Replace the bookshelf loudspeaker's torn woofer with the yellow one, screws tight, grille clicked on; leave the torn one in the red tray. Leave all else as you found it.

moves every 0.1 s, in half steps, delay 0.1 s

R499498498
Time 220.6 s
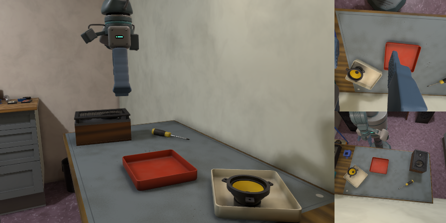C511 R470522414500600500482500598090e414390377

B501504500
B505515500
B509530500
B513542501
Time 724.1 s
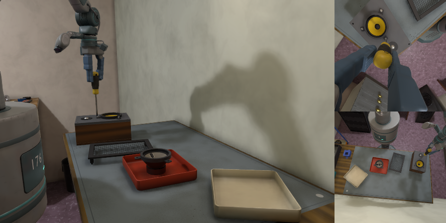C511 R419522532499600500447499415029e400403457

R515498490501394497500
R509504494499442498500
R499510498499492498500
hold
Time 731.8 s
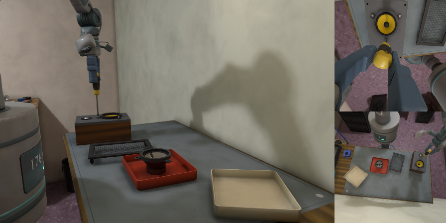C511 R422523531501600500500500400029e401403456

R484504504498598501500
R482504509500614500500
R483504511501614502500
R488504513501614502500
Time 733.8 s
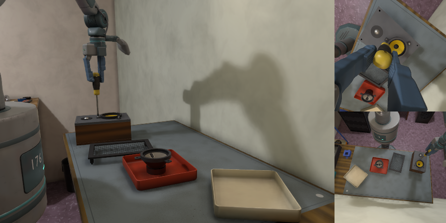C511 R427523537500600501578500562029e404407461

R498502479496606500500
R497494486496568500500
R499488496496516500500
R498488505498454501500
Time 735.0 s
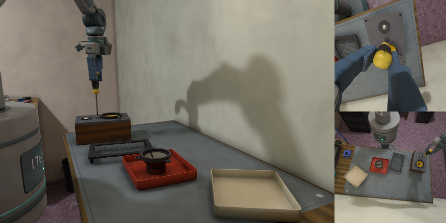C511 R424521540500600500517500599029e403407462

R481496495500384500500
R483496490500386500500
R484498487501386502500
R487498484501384502500
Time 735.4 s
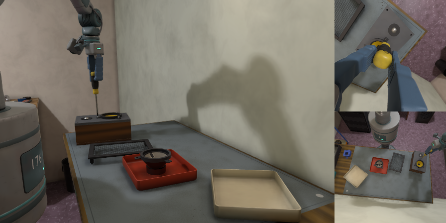C511 R420522539500600500427500568029e401406461

R489498483500384500500
R493496481500386500500
R496496480498386501500
R503498480500384500500
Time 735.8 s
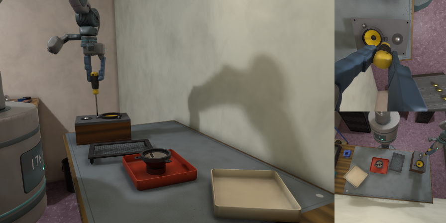C511 R418522536499600500401499487029e400405459

R505498481500384500500
R508498482500386500500
R511496485500386500500
R513496489502384499500
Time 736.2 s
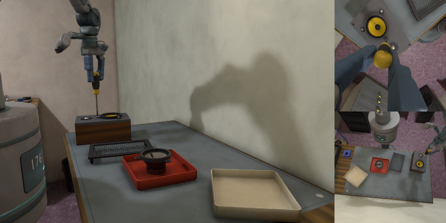C511 R420522532499600499447499415029e401403457

R514498492502394499500
R507504495501442497500
R499510496501490497500
R494506496499506498500
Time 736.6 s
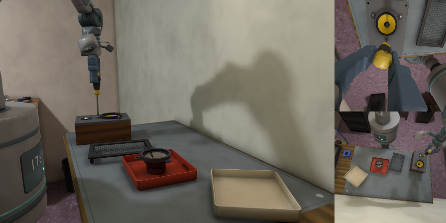C511 R422523531500600500503500400029e402403457

hold
hold
hold
R493504498498546501500
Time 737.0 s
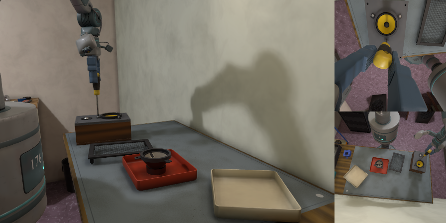C511 R422523531500600500501500400029e401403457

R486504501498592501500
R484504504500608500500
R485504506500608500500
R488504509501608502500
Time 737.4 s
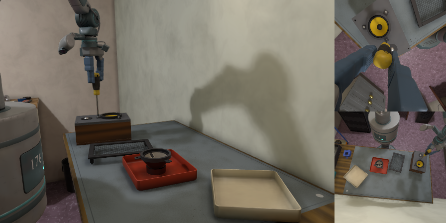C511 R420523532501600500449500414029e400403457

R492504512501608502500
R494504513501606502500
R496504512501606502500
R501504513500608500500
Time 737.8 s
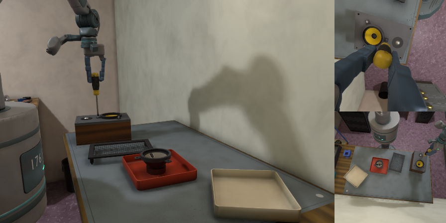C511 R419523536500600499401500487029e400405459

R503504512502608499500
R506504510502608499500
R510504509502608499500
R513504506502608499500
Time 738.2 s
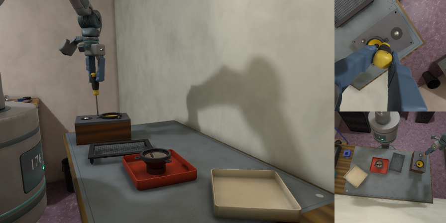C511 R420523539500600499422501563029e401407462

R514504503501608497500
R514504499501608497500
R514502497501608497500
R514502492499608498500
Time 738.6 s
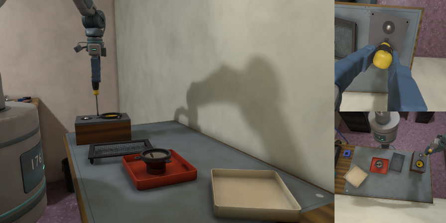C511 R423523540499600500492500600029e403408462

R513504490499606496500
R512508487499604496500
R509512484499602496500
R506514483497602497500
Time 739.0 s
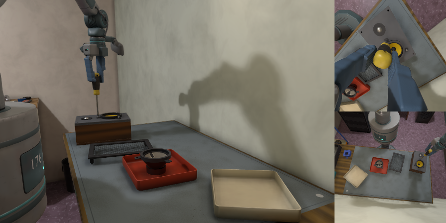C511 R426523538499600500565501576029e404408462

R505514481497602499500
R501514480497600499500
R499514481497594497500
R497514486497558497500
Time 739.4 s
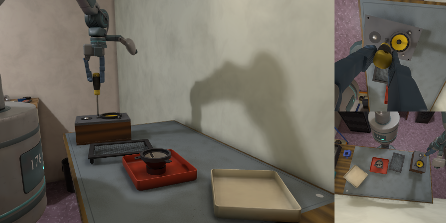C511 R427523535499600501599501511029e405406460

R497514493497520499500
hold
R498514494497502499500
hold
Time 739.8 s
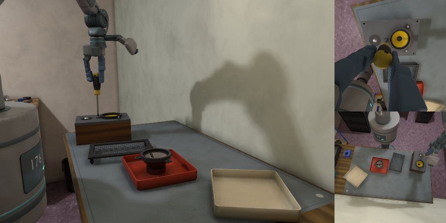C511 R427523535499600501600501494029e404406459

hold
R496510495
R495504498
R496494500
R497486499500492500500
R497486503500452500500
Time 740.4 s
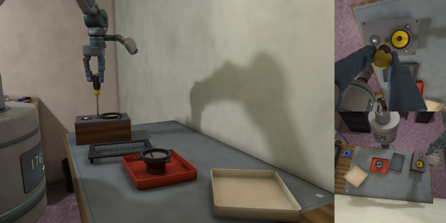C511 R427523535500600499600500494029e404406460

R495492509501408502500
R492498512503388501500
R490498513503386501500
R487496510503386501500
